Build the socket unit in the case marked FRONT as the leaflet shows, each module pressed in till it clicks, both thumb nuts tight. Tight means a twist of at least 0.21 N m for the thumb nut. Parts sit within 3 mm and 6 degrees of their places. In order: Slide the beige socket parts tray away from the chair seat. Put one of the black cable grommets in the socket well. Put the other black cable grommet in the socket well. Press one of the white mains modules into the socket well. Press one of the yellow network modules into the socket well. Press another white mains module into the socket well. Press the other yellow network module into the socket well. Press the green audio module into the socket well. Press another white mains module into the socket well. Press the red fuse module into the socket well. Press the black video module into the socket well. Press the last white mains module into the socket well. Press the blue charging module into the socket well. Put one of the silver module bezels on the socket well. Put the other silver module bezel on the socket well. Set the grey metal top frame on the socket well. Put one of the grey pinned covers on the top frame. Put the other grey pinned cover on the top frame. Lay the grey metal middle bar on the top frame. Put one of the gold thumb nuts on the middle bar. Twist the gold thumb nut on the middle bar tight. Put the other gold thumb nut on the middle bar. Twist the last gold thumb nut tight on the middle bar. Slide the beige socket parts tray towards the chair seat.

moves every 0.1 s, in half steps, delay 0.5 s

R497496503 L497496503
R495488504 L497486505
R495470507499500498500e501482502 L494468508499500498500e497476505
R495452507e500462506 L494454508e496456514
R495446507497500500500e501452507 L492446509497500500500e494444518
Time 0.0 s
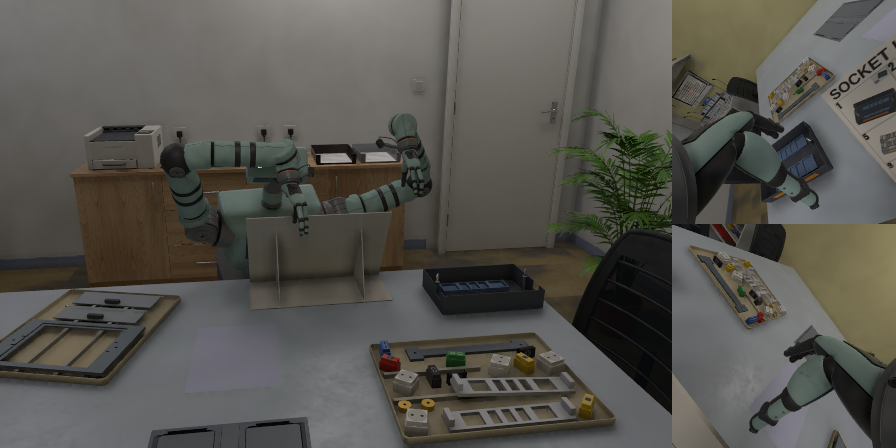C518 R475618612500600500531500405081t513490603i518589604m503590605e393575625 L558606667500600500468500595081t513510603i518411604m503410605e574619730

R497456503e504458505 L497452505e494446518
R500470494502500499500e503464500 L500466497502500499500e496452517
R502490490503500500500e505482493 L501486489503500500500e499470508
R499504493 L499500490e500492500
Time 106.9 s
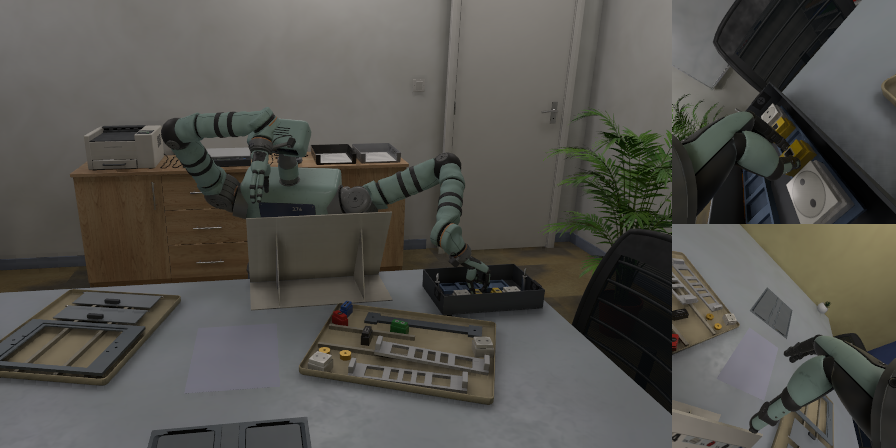C518 R450597616500600500485500401081t513490603i518589604m503590605e384564665 L603672622502600500401502489004t514472604i513449605m505462552e587593685

Lt500501500i500499500
Lt500501499i500499499
Lt500502499i500498499
Lt500506500i500495500m500500501
L497492503t500507500i500494500m500500502
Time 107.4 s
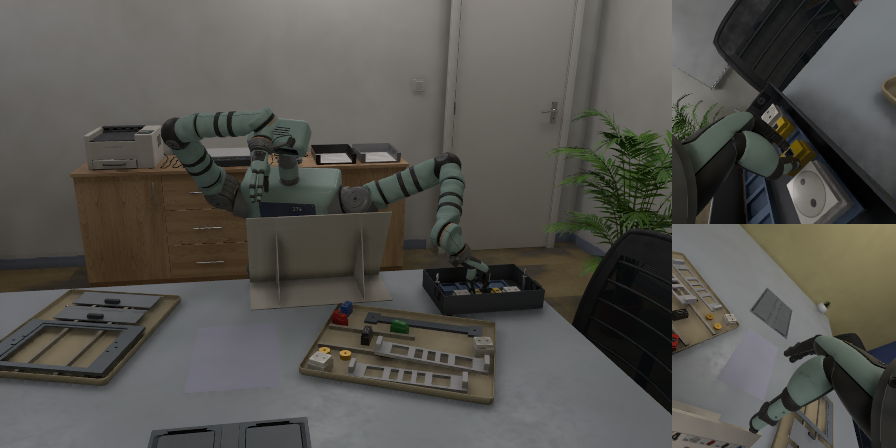C518 R450597616500600500485500401081t513490603i518589604m503590605e383563666 L603672621502600500401502489005t514472604i513448606m505462552e587593685

L497460503t500504500i500497500m500502506
L500430503m500501507
L500446503i500501500m500501506
L498478504m500500505
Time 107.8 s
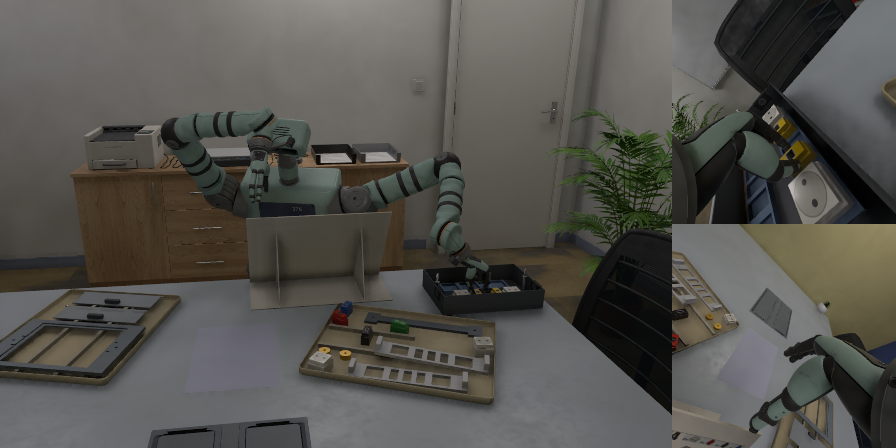C518 R450597616500600500485500401081t513490603i518589604m503590605e383563666 L603671621503600500401503489009t513475604i513445605m505462552e587593685

L498496501m500500502
Lm500500502
hold
hold
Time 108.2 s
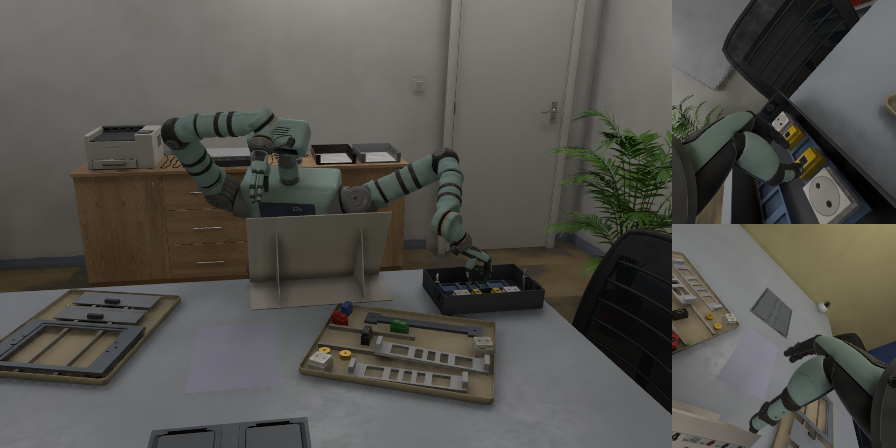C518 R450597616500600500485500401081t513490603i518589604m503590605e383563666 L603662621503600500401502489015t513480604i513441605m505464558e586590688

R498488507 L498488504e499492496
R499472508e505472515 L500472506497500500500e489458491
R499456508497500500500e508450522 L500458506e483432486
R497454508e507446520 L500454506e486430480
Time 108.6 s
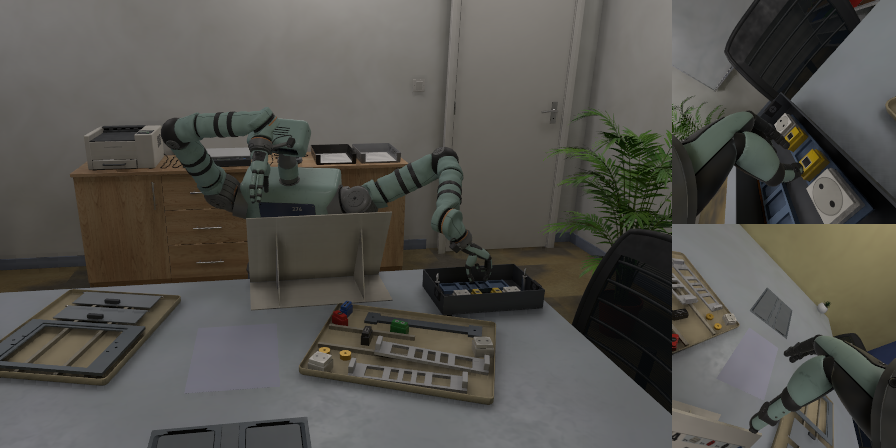C518 R450597616500600500485500401081t513490603i518589604m503590605e384564666 L603662621502600500401502489015t513480604i513441605m505464562e586590689

R496468501500500500500e506458510 L500464503e488444476
R498488494e506478500 L499484498503500500500e482460473
R498502491502500499500 L497500497e481478474
hold
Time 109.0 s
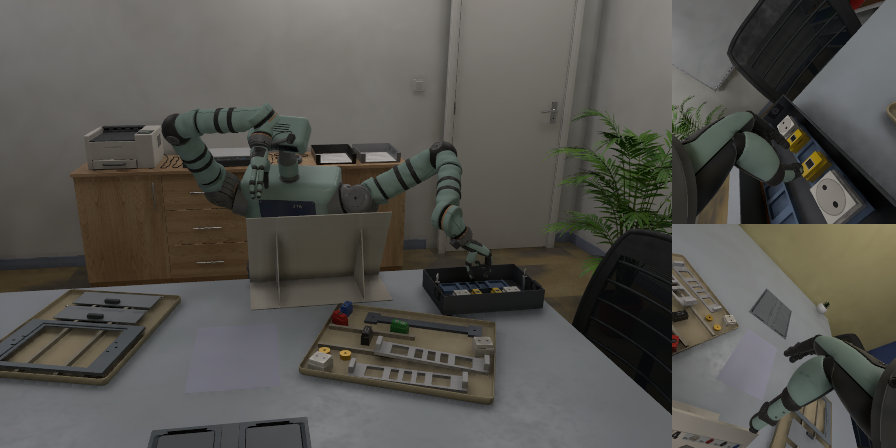C518 R450593616500600500485500401081t513490603i518589604m503590605e384561667 L603658621503600499401503489015t513480604i513441605m505464562e584585689

R497496500500500500500
hold
R499494508
L492486499t500507501i500494500
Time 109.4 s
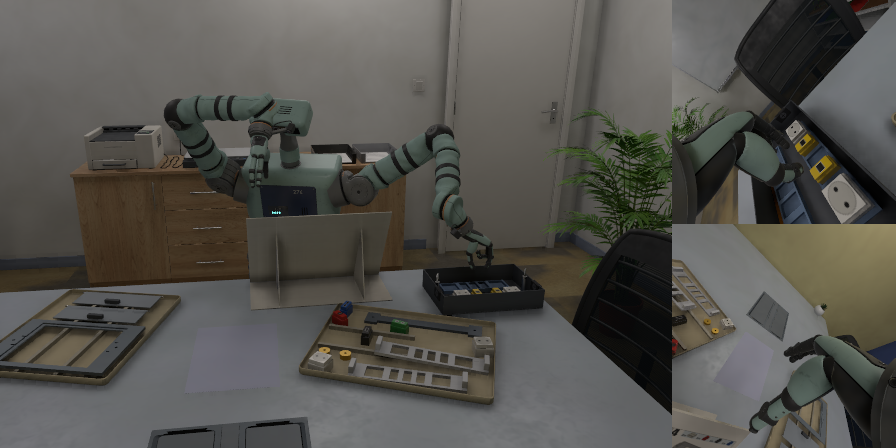C518 R450588617500600499485499401081t513490603i518589604m503590605e385551671 L603653622502600500401502489015t513480604i513441605m505464562e581571684

L480470488t500512501i500488500
L455468472t500513501i500487500
L426480453
L411490442e480514436
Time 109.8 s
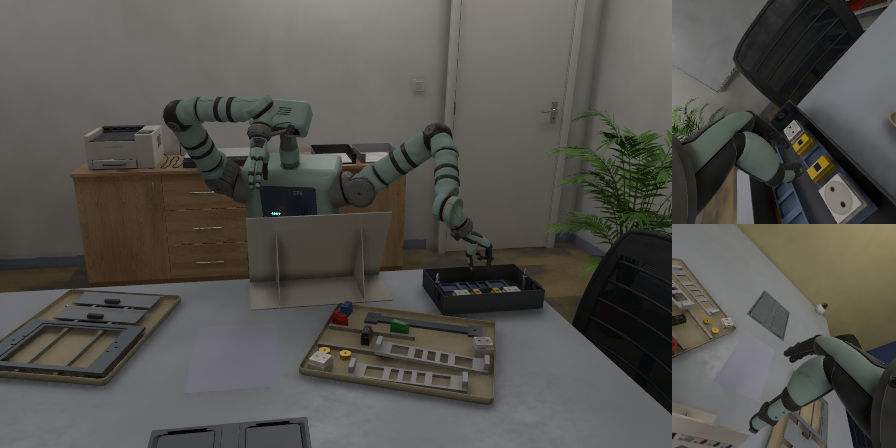C518 R450588616500600500485500401081t513490603i518589604m503590605e385551671 L603653621502600500401502489015t513480604i513441605m505464562e579570683

L408494439
L412496443e438490427
L424496454e455504441
L450496472e477510464
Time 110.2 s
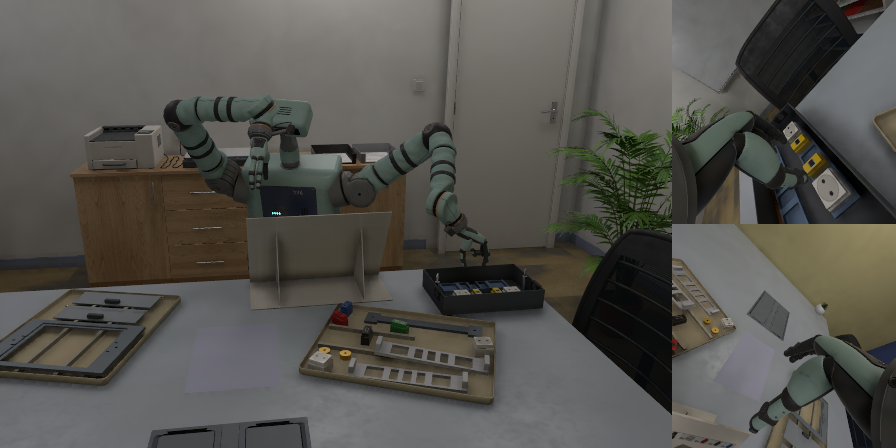C518 R450588616500600500485500401081t513490603i518589604m503590605e385551671 L596648616503600500401503489031t513490605i513430605m505464562e578569682

L478496490
hold
L500496503
hold
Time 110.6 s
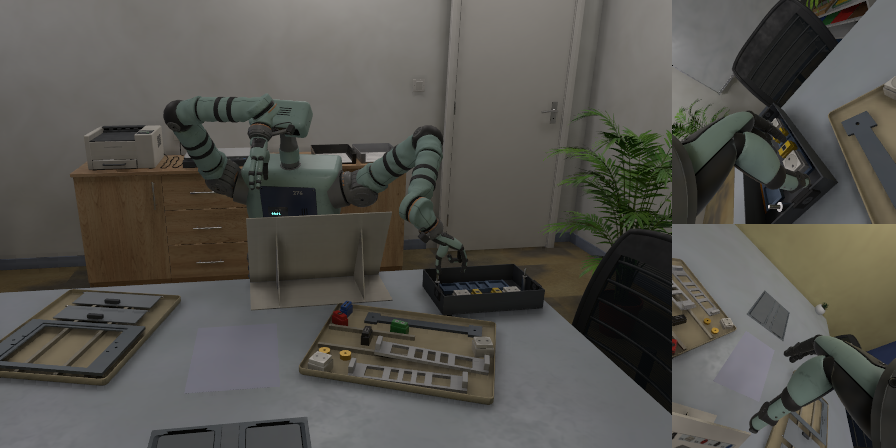C518 R450588616500600500485500401081t513490603i518589604m503590605e385551671 L577648603503600501401504489035t513493605i513428605m505464562e569569667

hold
L503492503
L510486505497498500500
L516480507496496501500
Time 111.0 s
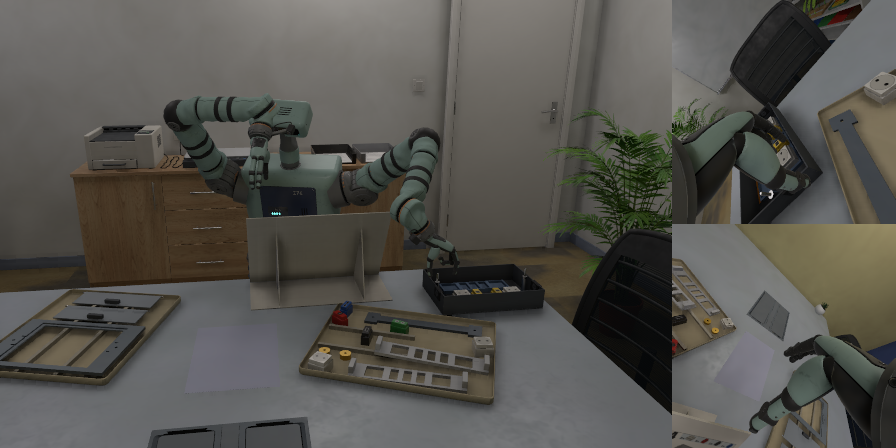C518 R450588616500600500485500401081t513490603i518589604m503590605e385551671 L572648601503600500401503489035t513494605i513428605m505464562e566570663

L522476510496494501500e507494515
L527472514494494500500e507492518
L533470517493492501500e512492524
L535470520493490504500e518496527
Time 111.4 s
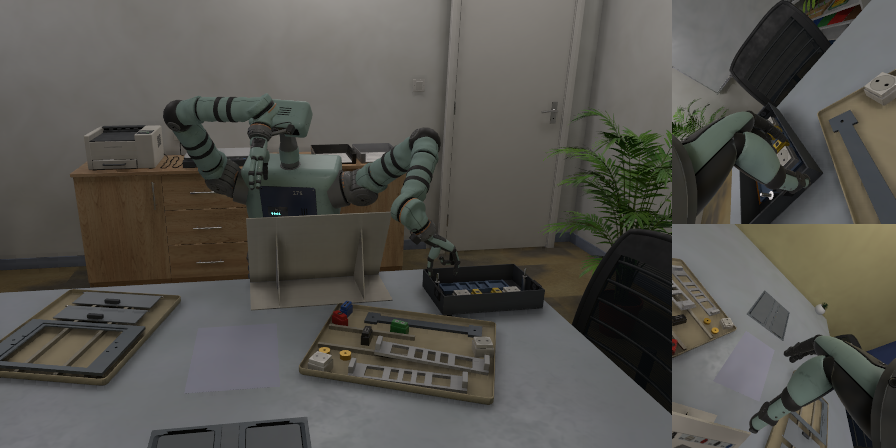C518 R450588616500600500485500401081t513490603i518589604m503590605e385551671 L573648601502600500401502489035t513494605i513428605m505464562e566570663

L538472523493490504500e523500530
L539478524494492505500e524506532
L538482526494492508500
L531490527495492510500
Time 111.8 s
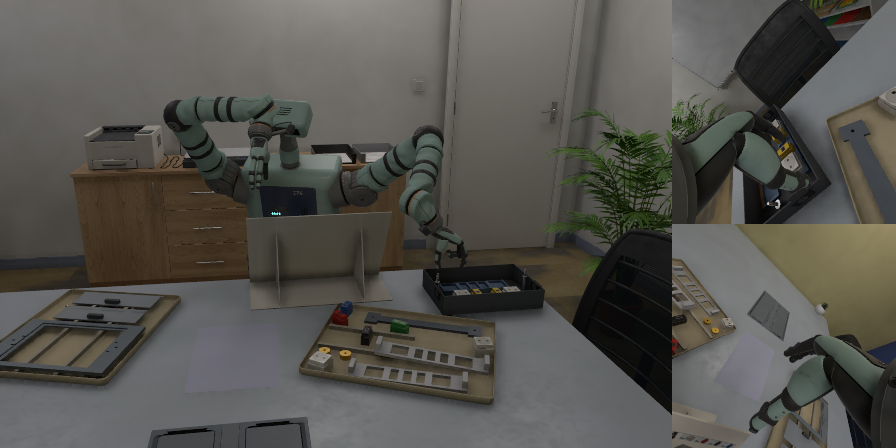C518 R450588616500600500485500401081t513490603i518589604m503590605e385551671 L579643602501600496401501484035t513494605i513428605m505464562e569569667

L525498526495492512500e532524528
L517508523497494515500e536536524
L507518518499500517500e536542517
L493526511500504518500e535548510
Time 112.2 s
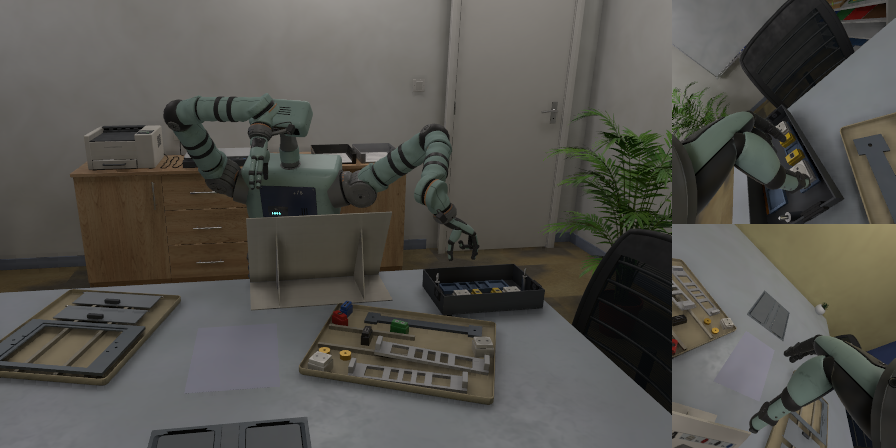C518 R450588616500600500485500401081t513490603i518589604m503590605e385551671 L587638606497599490403495478035t513494605i513428605m505464562e575570675

L479530503500506518500e531554500
L465532493500510518500e528556489
L452530483501516520500e520554477
L438524477501520517500e513548466
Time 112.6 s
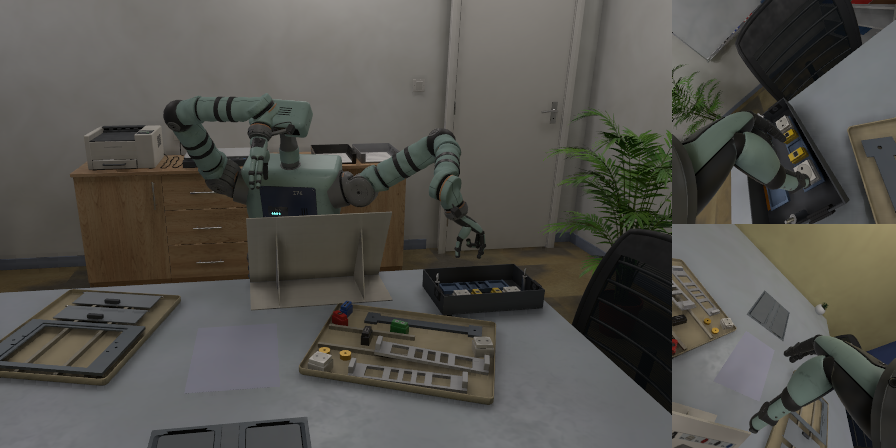C518 R450588616500600500485500401081t513490603i518589604m503590605e385551671 L592640611486598486405483474035t513494605i513428605m505464562e582574683

L427520473503524513500e505544456
L420510468502528512500e497532450
L415500468501530507500e490522448
L412486468500532503500e482512442
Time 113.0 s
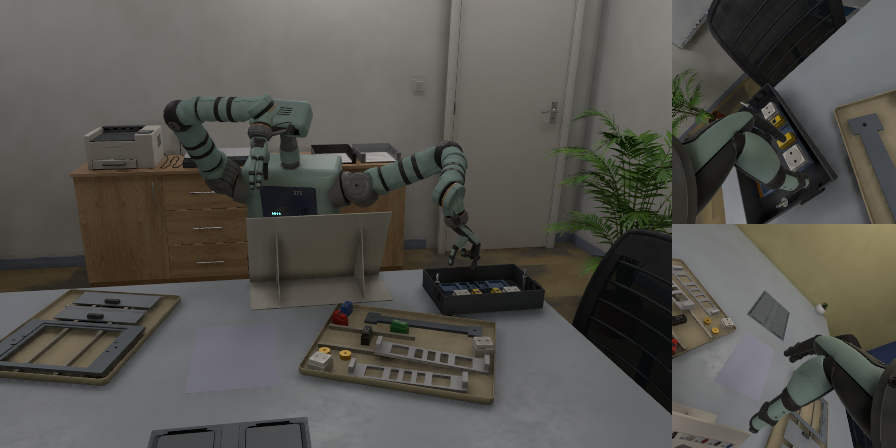C518 R450588616500600500485500401081t513490603i518589604m503590605e385551671 L586647610471595488407469480035t513494605i513428605m505464562e588584684

L414478471500532500500e476498444
L420470474499532496500e471484448
L425462477495532491500e468478451
L432454482494530487500e468470459
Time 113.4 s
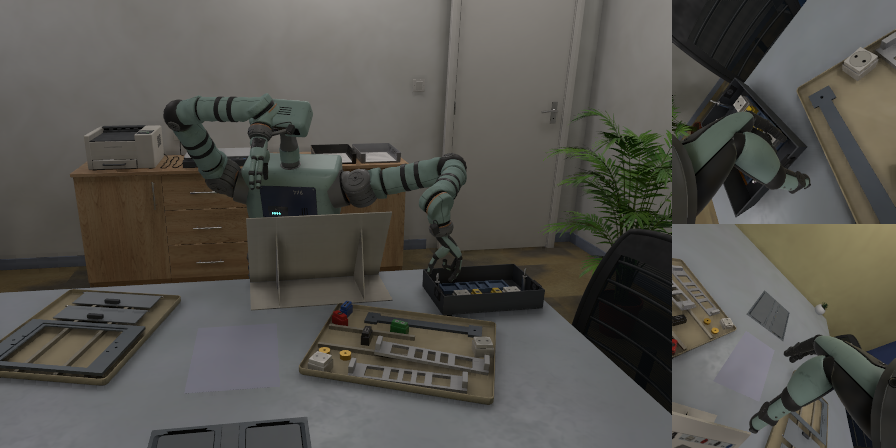C518 R450588616500600500485500401081t513490603i518589604m503590605e385551671 L570651603461592497408460497035t513494605i513428605m505464562e590593676

L441450487495526485500e464460465
L451448489494522484500e464456473
L459444493493520482500e465454480
L468444496492518481500e468456488
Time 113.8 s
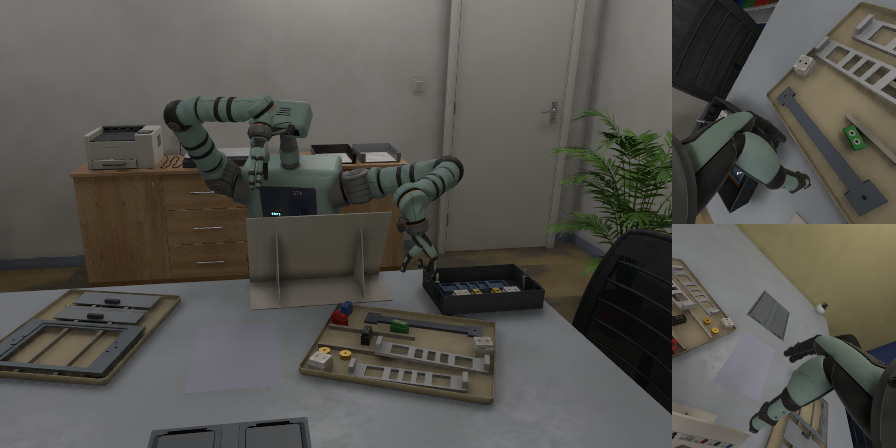C518 R450588616500600500485500401081t513490603i518589604m503590605e385551671 L551647597463593507409463520035t513494605i513428605m505464562e585592665

L475446498492516481500e469456492
L480450501493512482500e472458498
L487452503493510485500e474462501
L490456503494508487500e479466503
